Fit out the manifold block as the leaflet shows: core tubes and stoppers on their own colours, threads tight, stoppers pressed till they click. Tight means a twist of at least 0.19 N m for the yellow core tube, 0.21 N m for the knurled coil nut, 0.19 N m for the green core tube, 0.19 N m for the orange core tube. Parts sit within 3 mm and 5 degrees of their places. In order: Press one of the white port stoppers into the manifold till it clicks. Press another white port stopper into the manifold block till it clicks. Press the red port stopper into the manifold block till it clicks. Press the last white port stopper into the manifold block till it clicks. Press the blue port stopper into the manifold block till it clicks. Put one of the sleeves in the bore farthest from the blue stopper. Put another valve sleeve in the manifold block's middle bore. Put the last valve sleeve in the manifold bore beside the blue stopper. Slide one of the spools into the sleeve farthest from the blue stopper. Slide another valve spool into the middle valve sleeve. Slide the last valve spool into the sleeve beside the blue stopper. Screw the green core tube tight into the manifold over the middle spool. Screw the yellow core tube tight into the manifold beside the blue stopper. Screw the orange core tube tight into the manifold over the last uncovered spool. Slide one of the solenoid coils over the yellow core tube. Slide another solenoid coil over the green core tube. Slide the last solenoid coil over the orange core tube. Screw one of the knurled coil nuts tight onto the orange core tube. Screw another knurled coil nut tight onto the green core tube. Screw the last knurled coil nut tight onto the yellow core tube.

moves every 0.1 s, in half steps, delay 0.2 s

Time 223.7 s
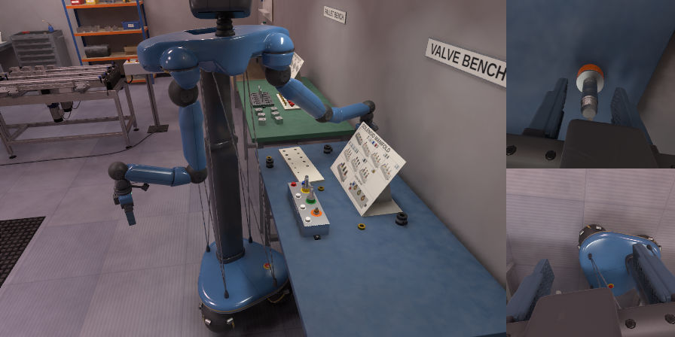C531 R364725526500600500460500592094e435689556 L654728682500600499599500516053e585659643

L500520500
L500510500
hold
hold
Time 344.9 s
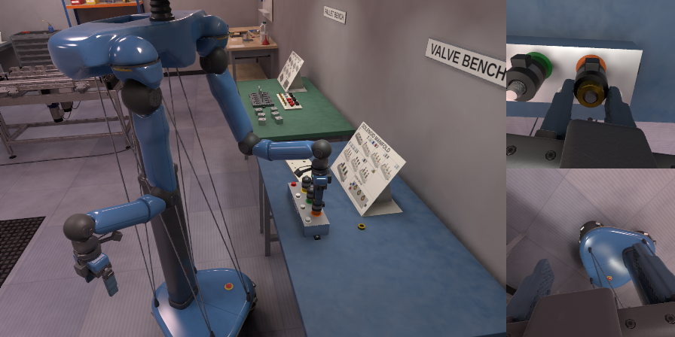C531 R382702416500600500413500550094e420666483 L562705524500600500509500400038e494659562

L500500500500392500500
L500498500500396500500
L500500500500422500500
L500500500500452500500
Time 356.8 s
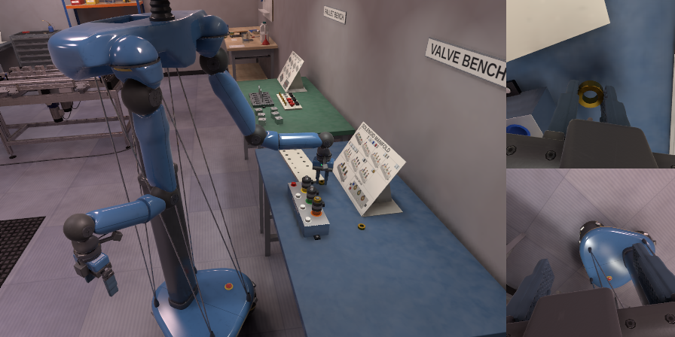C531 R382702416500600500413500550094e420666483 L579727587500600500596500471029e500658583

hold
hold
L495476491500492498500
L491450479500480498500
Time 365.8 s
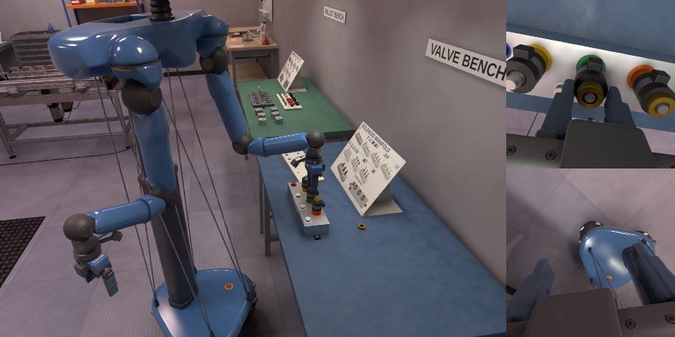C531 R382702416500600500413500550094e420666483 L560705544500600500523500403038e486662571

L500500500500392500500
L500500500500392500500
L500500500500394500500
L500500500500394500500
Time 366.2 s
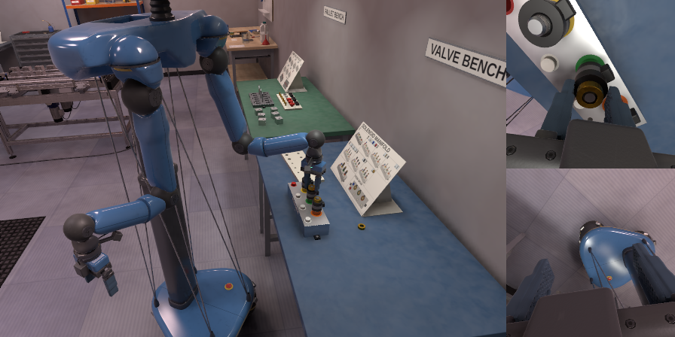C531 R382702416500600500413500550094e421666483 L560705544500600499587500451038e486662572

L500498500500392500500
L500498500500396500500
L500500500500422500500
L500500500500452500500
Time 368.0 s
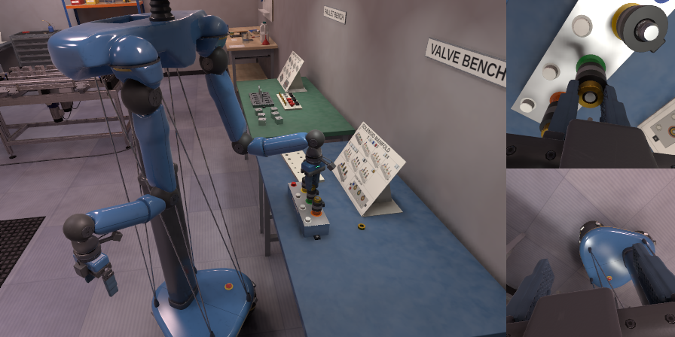C531 R382702416500600500413500550094e421666483 L560705544500600500585500553029e486663572

L500500500500602500500
L500500500500602500500
L500500500500602500500
L500500500500602500500
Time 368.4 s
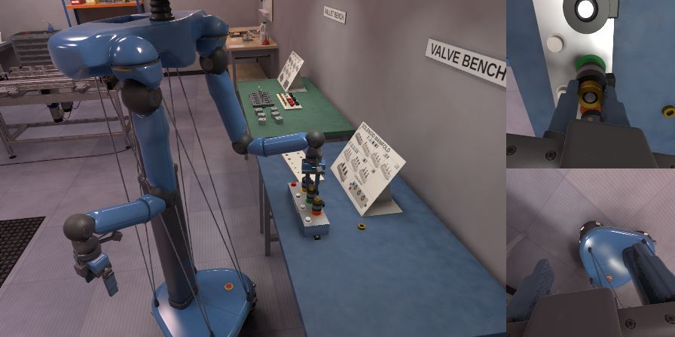C531 R382702416500600500413500550094e420666483 L560705544500600500598500481029e486662572

L500498500500602500500
L500498500500604500500
L500498500500604500500
L500498500500602500500
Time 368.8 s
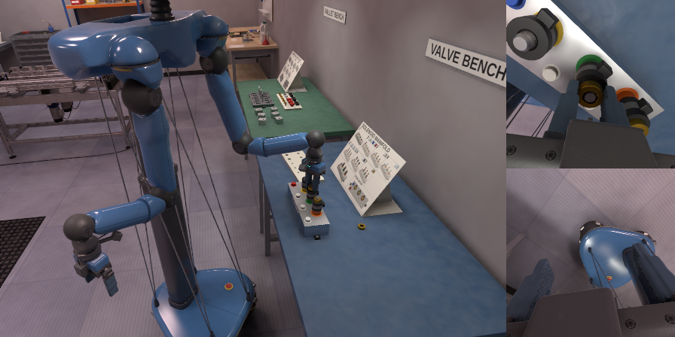C531 R382702416500600500413500550094e420666483 L560705544500600500556500417029e486662572

L500498500500602500500
L500498500500602500500
L500498500500602500500
L500498500500602500500
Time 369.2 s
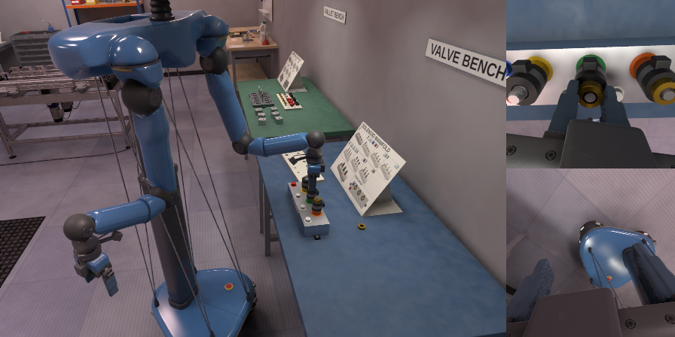C531 R382702416500600500413500550094e421666483 L560705544500600500481500402029e486662571

L500498500500604500500
L500498500500604500500
L500498500500602500500
L500498500500602500500
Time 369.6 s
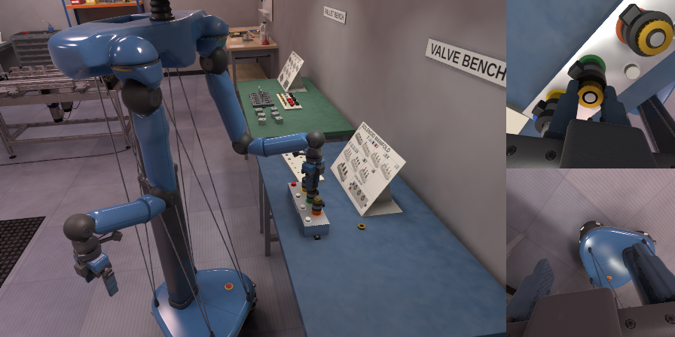C531 R382702416500600500413500550094e421666483 L560705544500600500417500444028e486662571

L500498500500602500500
L500498500500602500500
L500498500500604500500
L500498500500604500500
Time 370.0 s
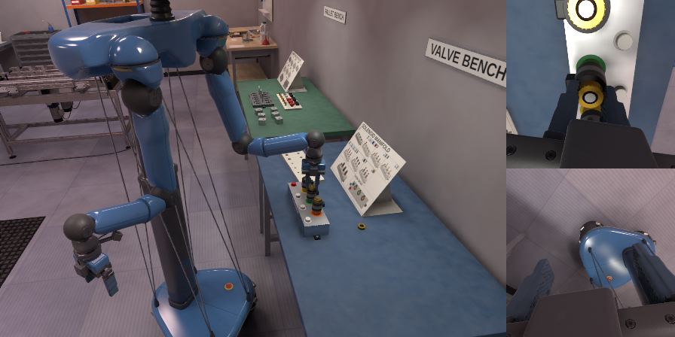C531 R382702416500600500413500550094e421666483 L560705544500600500402500519028e486662571

L500498500500602500500
L500498500500602500500
L500498500502602500500
L500498500502602500500
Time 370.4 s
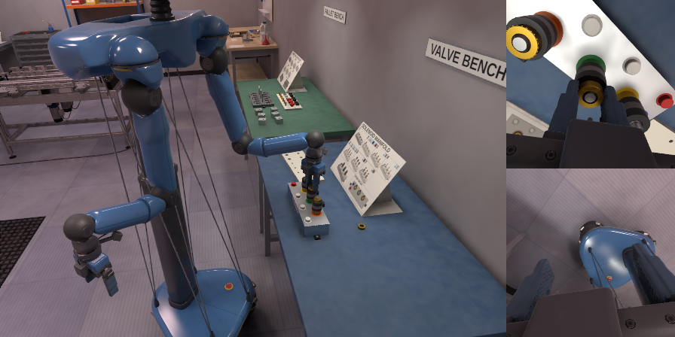C531 R382702416500600500413500550094e420666483 L560705544500600500444500583028e486663572

L500498500500580500500
L500498500500538500500
hold
hold
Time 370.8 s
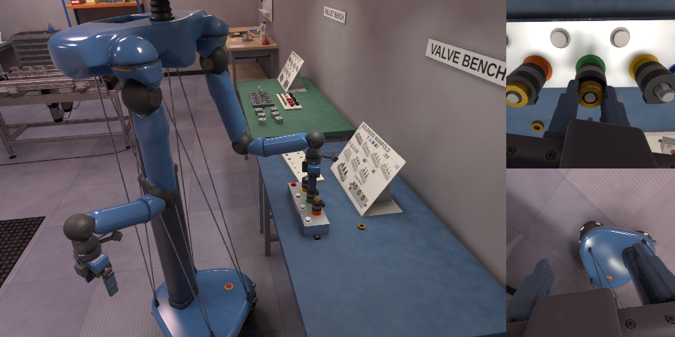C531 R382702416500600500413500550094e420666483 L560705544500600500512500599028e486663571

L500498500500500500514
L500498500500500500510
hold
hold
hold
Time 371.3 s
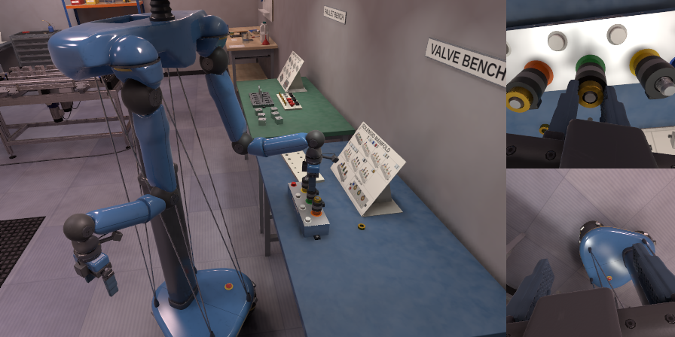C531 R382702416500600500413500550094e420666483 L560705544500600500516500599032e486663571

hold
L500500500500492500500
L500500500500454500500
L500500500500414500500
L500500502500396500500
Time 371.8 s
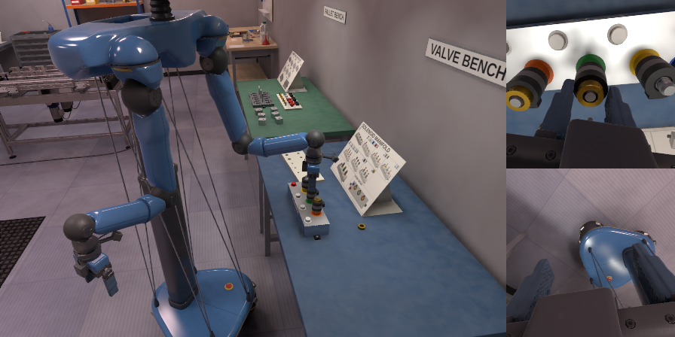C531 R382702416500600500413500550094e420666483 L560705544500600500514500599038e486662571

L500500502500392500500
L500498500500392500500
L500498500500394500500
L498500500500392500500
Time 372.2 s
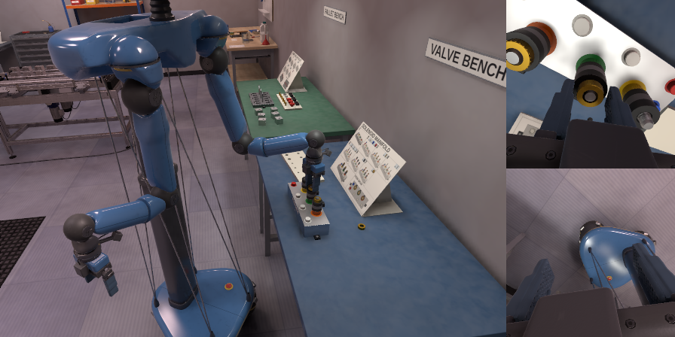C531 R382702416500600500413500550094e420666483 L560705545500600500453500588038e486662571

L498500500500392500500
L500500500500392500500
L500500500500394500500
L500500500500394500500
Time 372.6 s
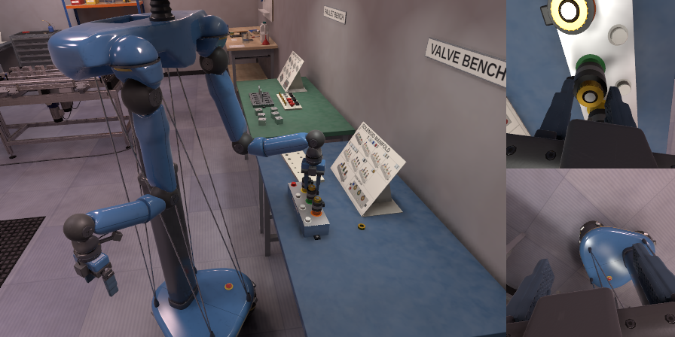C531 R382702416500600500413500550094e420666483 L560705545500600500401500515038e486662571

L500500500500392500500
L500498500500392500500
L500498500500392500500
L500500500500394500500
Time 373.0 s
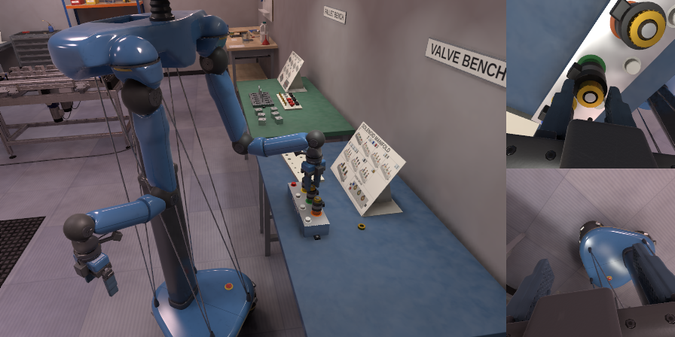C531 R382702416500600500413500550094e420666483 L560705544500600500421500438038e486662571

L500500500500394500500
L500500500500392500500
L500500500500392500500
L500500500500392500500
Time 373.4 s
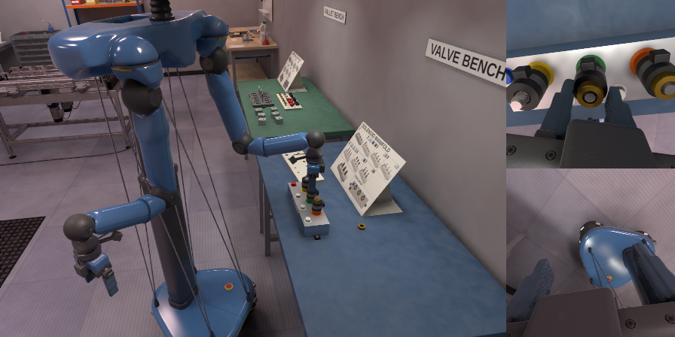C531 R382702416500600500413500550094e420666483 L560705544500600500492500400038e486662571

L500498500500392500500
L500498500500394500500
L500500500500394500500
L500500500500392498500
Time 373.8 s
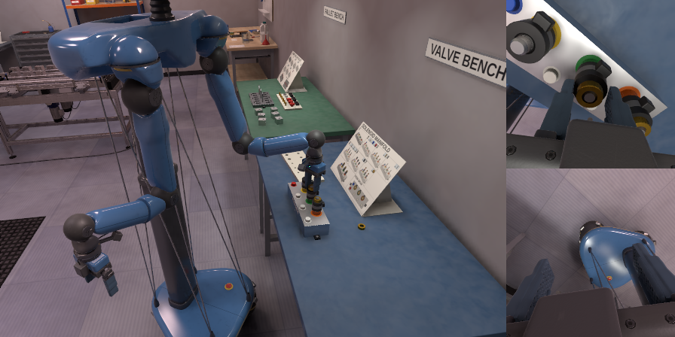C531 R382702416500600500413500550094e420666483 L560705544500600500568500427038e486662571

L500500500500392498500
L498500500500392500500
L500500502500398500500
L500500500500422500500
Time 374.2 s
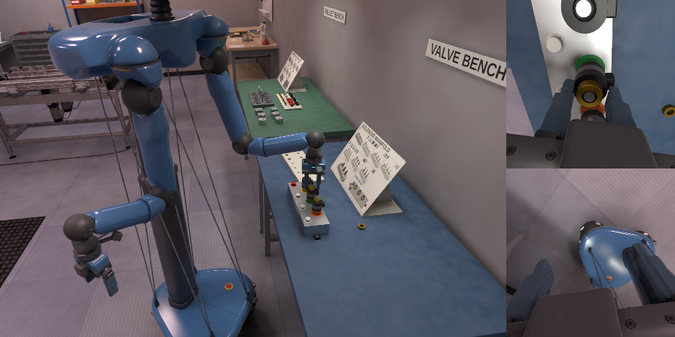C531 R382702416500600500413500550094e420666483 L560705544500600500600500500038e486662571

L500500500500452500500
L500500500500476500500
hold
hold
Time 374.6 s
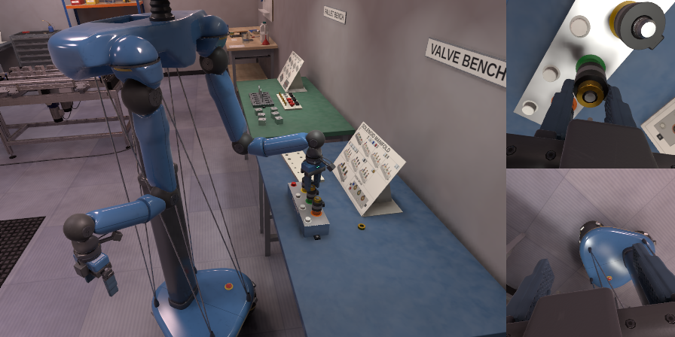C531 R382702416500600500413500550094e420666483 L560705544500600500583500556038e486662571

L500500500500500498462
hold
hold
hold
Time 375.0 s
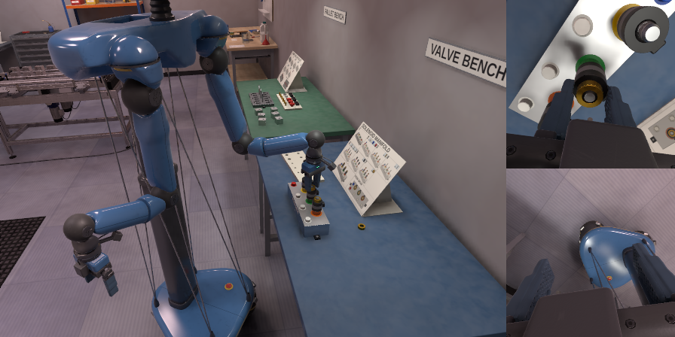C531 R382702416500600500413500550094e420666483 L560705544501600500581499559038e486663572

hold
hold
L500498500500508500500
L500498500500544500500
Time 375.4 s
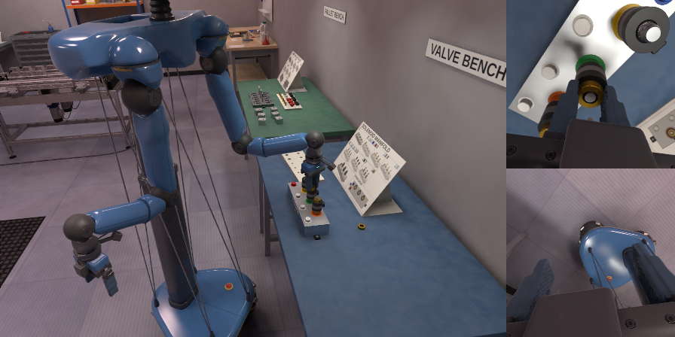C531 R382702416500600500413500550094e420666483 L560705544501600500581499559029e486663572

L500498500500582500500
L500498500500600502500
L500498500500602502500
L500498500500602500500
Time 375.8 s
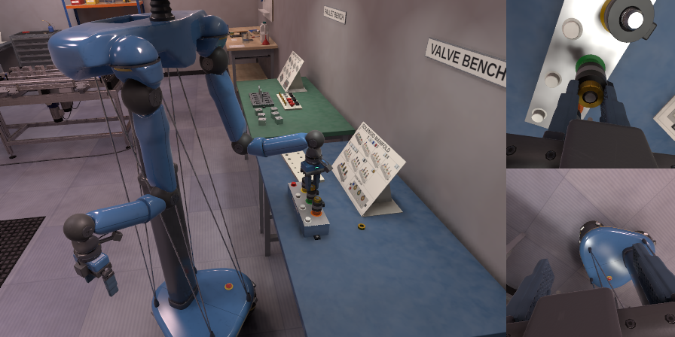C531 R382702416500600500413500550094e421666483 L560705544501600500596499529028e486663572

L500498500500602500500
L500498500500604500500
L500498500500604500500
L500498500500602500500
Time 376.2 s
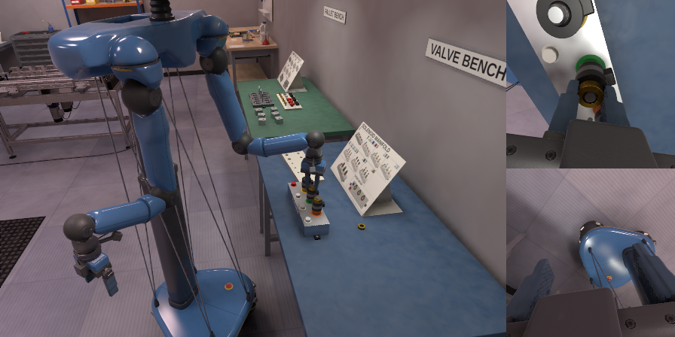C531 R382702416500600500413500550094e421666483 L560705544500600500589500454028e486663572

L500498500500602500500
L500498500500602500500
L500498500500604500500
L500498500500602500500
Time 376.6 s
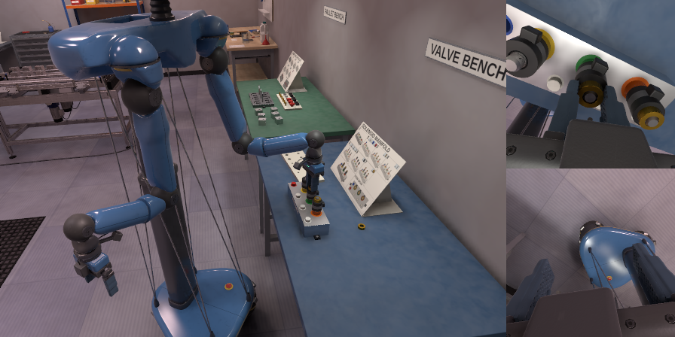C531 R382702416500600500413500550094e420666483 L559705544500600500530500405028e486663572

L500498500500602500500
L500498500500602500500
L500498500500602500500
L500498500500604500500
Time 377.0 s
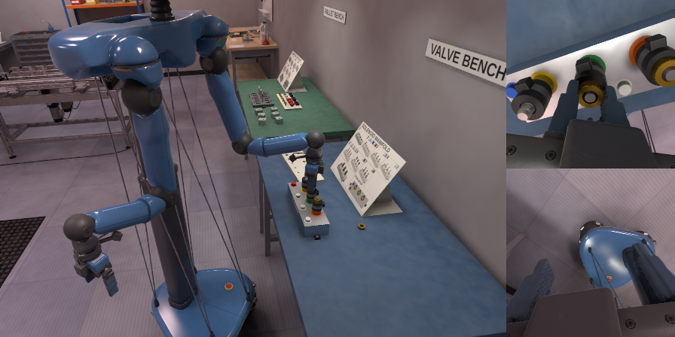C531 R382702416500600500413500550094e420666483 L559705545500600500453500412028e486663572

L500498500500604500500
L500498500500602500500
L500498500500602500500
L500498500500602500500
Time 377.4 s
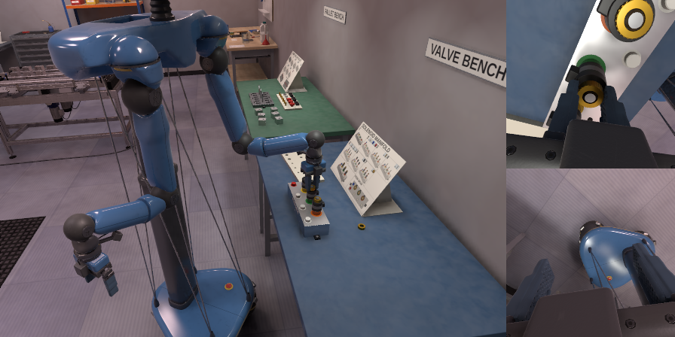C531 R382702416500600500413500550094e420666483 L560705545500600500404500471028e486662572

L500498500500602500500
L500498500500602500500
L500498500500602500500
L500498500500602500500
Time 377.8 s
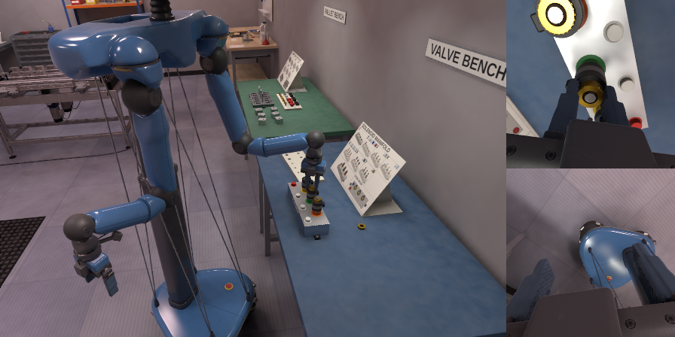C531 R382702416500600500413500550094e421666483 L560705545500600500412500547028e486662572

L500498500500604500500
L500498500500604500500
L500498500500594500500
L500498500500558500500
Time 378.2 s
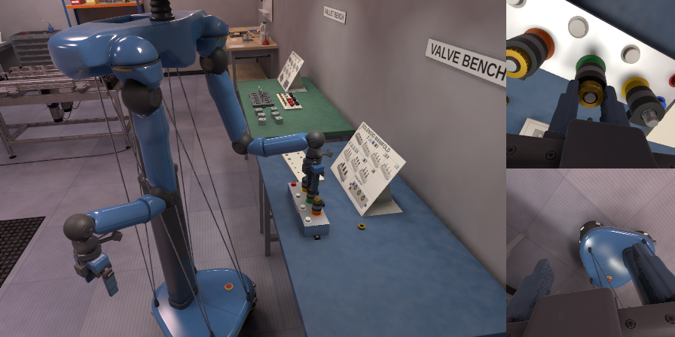C531 R382702416500600500413500550094e421666483 L560705545500600500461500592028e486662572

hold
hold
hold
hold
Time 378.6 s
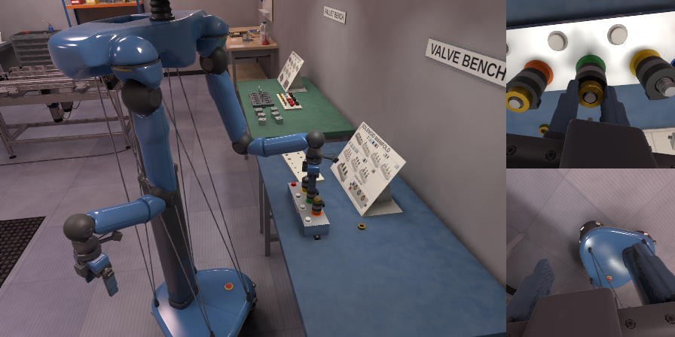C531 R382702416500600500413500550094e421666483 L560705544500600500516500599028e486662572

hold
L500496502
hold
hold
L500496502500502498515
L500496502500502498510
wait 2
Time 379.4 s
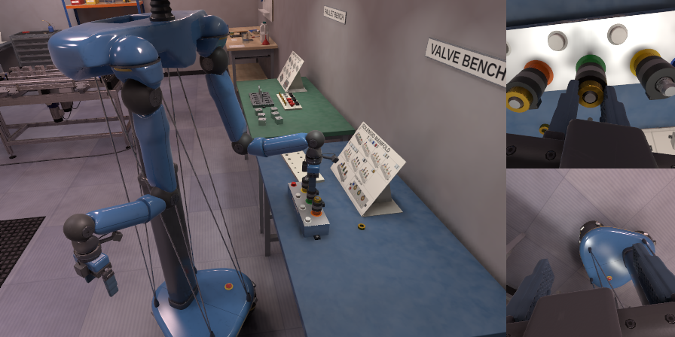C531 R382702416500600500413500550094e421666483 L560705544501600500516500599028e486663572

hold
hold
L500500500500474500500
L500500498500430500500
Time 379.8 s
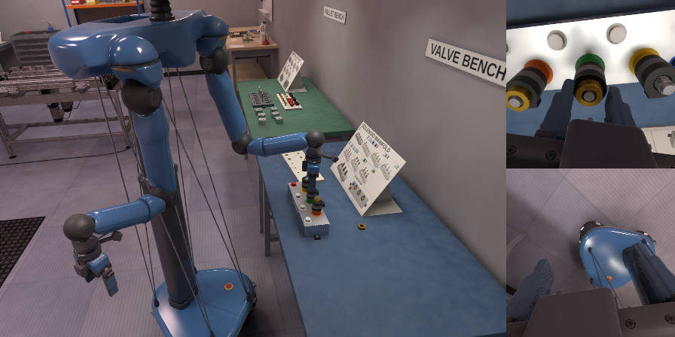C531 R382702416500600500413500550094e421666483 L560705545501600500516500599038e486663572

L500500500500402502500
L498500500500394502500
L498500500500392500500
L498500500500392500500
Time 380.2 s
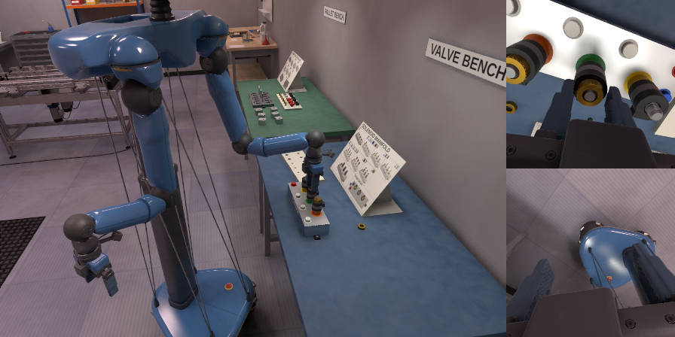C531 R382702416500600500413500550094e421666483 L560705545500600500462500592038e486662572

L500500500500392500500
L500500500500392500500
L500500500500390500500
L500498500500392500500
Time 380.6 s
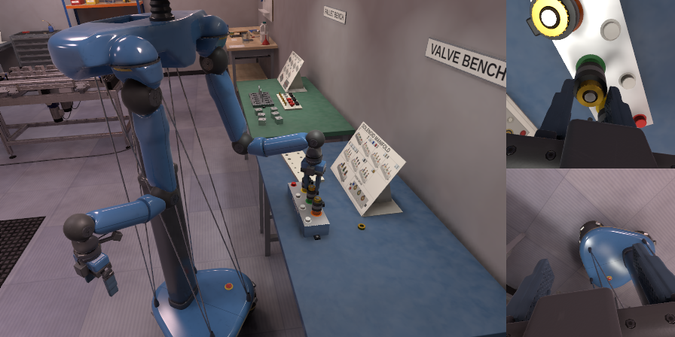C531 R382702416500600500413500550094e420666483 L560705545500600500406500535038e486662572

L500498500500392500500
L500500500500392500500
L500500500500392500500
L500500500500392500500
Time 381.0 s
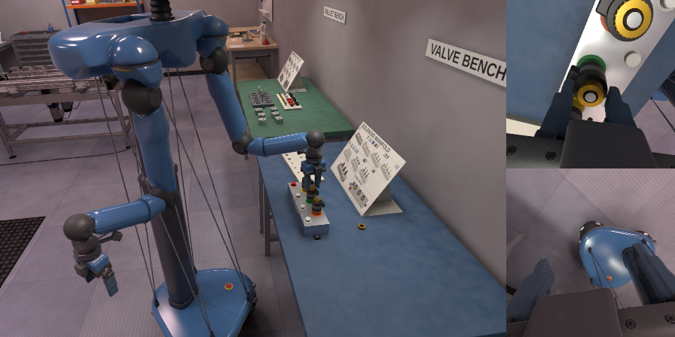C531 R382702416500600500413500550094e420666483 L560705545500600500411500454038e486662571

L500500500500392500500
L500500500500392500500
L500498500500392500500
L500498502498392500500
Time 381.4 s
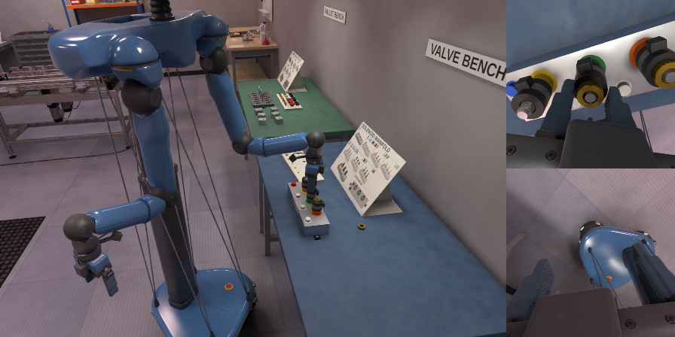C531 R382702416500600500413500550094e420666483 L560705545500600500464500407038e486662571

L500500502498392500500
L498500500500392500500
L500500500500392500500
L500500500500392500500
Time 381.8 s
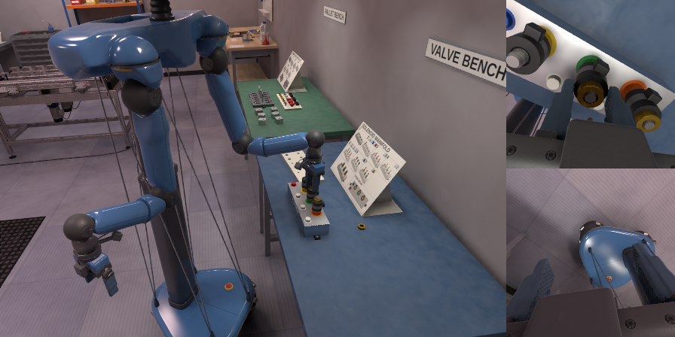C531 R382702416500600500413500550094e421666483 L560705545500600500554500416038e486663572

L500500500500408500500
L500500500500436500500
L500500500500464500500
L500500500500486500500
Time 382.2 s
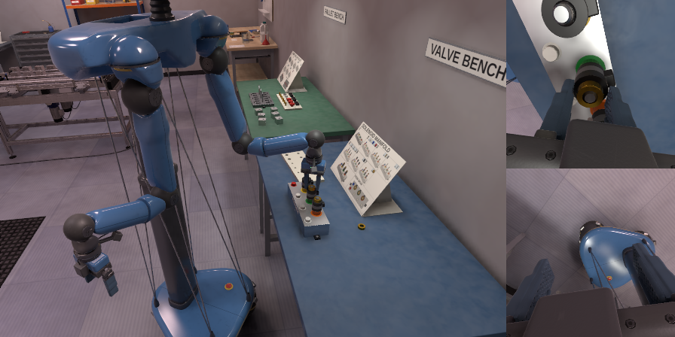C531 R382702416500600500413500550094e420666483 L560705545500600500595500468038e486663572

hold
hold
L500500500500500500462
hold
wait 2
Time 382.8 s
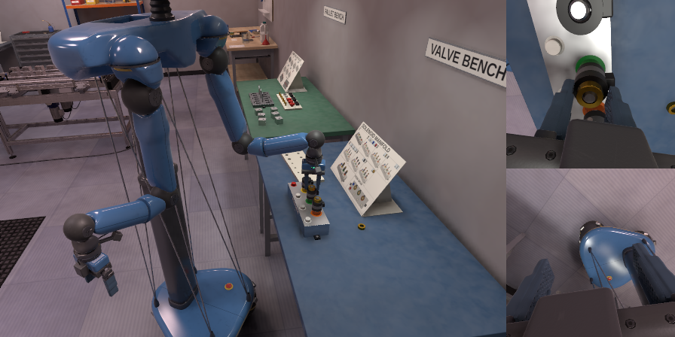C531 R382702416500600500413500550094e420666483 L560705545500600500599500484038e486662572

hold
hold
L500498500500508500500
L500498500500544500500
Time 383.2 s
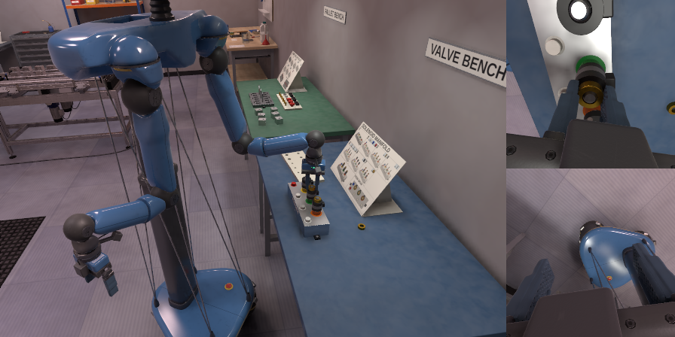C531 R382702416500600500413500550094e420666483 L560705545500600500599500484028e486662572

L500498500500582500500
L500498500500600500500
L500498500500602500500
L500498500500602500500
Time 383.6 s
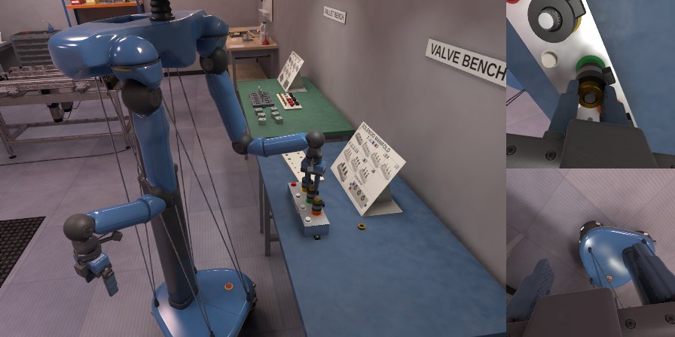C531 R382702416500600500413500550094e421666483 L560705545500600500583500445028e486663572

L500498500500602500500
L500498500500602500500
L500498500500602500500
L500498502500604500500
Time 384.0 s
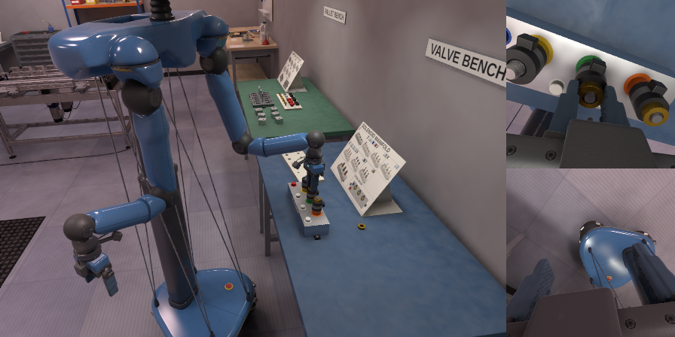C531 R382702416500600500413500550094e421666483 L560705545500600500520500402028e486662572

L500498502500604500500
L500498502500602500500
L500498502500602500500
L500498502500602500500
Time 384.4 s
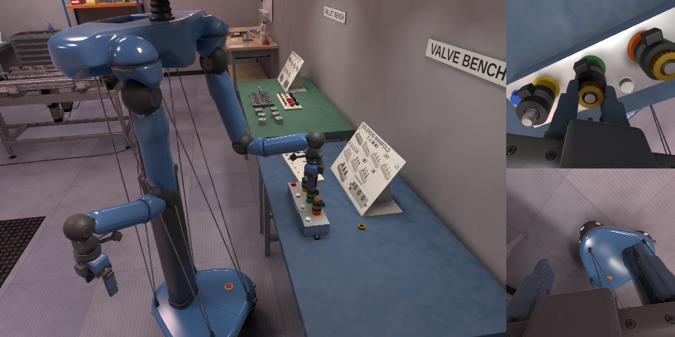C531 R382702416500600500413500550094e420666483 L560705544500600500444500417028e486662572

L500498502500602500500
L500498502502602500500
L500498500502602500500
L500498500500604500500
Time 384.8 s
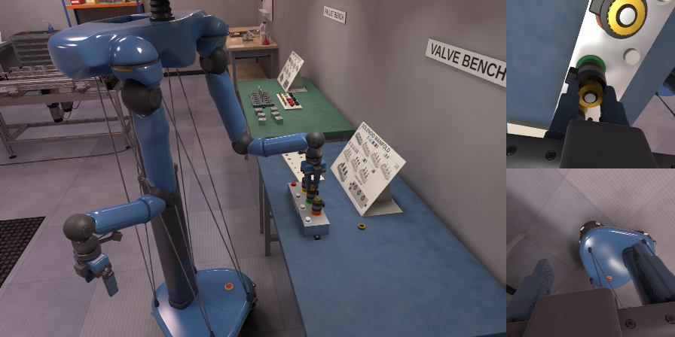C531 R382702416500600500413500550094e421666483 L560705545500600500402500480027e486663572

L500498500500604500500
L500498502500602500500
L500498502500602500500
L500498500500602500500
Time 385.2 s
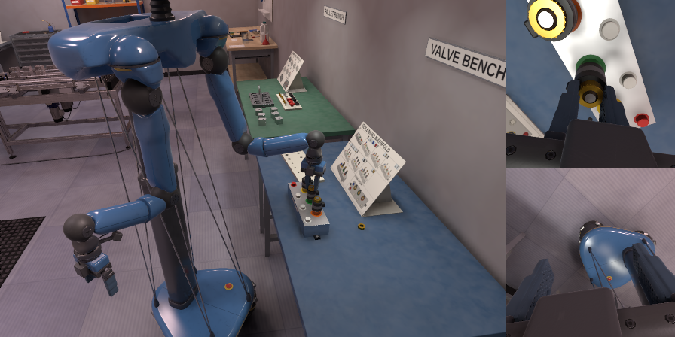C531 R382702416500600500413500550094e420666483 L560705545500600500417500555027e486662572

L500498500500604500500
L500498502500604500500
L500498502500594500500
L500498502500558500500
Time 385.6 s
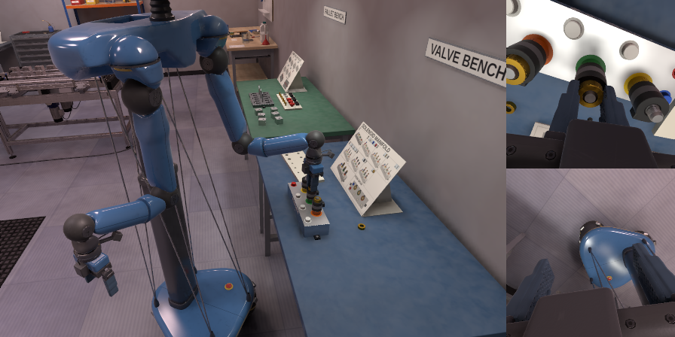C531 R382702416500600500413500550094e421666483 L560705545500600500480500598027e486663572

L500498502500520500500
hold
hold
L500498502500500500514
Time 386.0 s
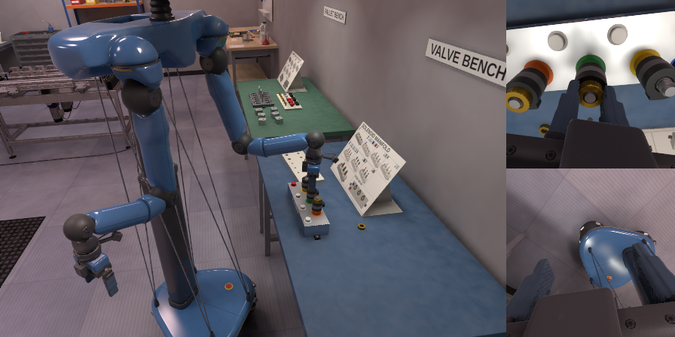C531 R382702416500600500413500550094e421666483 L560705544500600500516500599027e486663572

L500498502500500500511
hold
hold
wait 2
L500500500500476500500
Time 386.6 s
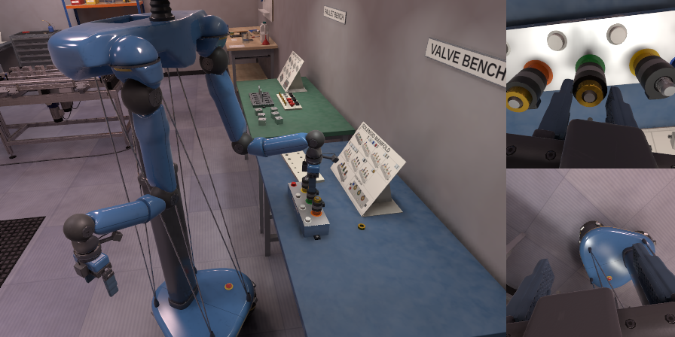C531 R382702416500600500413500550094e421666483 L560705545500600500516500599039e486663572

L500500498500432500500
L500498498500402500500
L500498500500392500500
L498500502500392500500
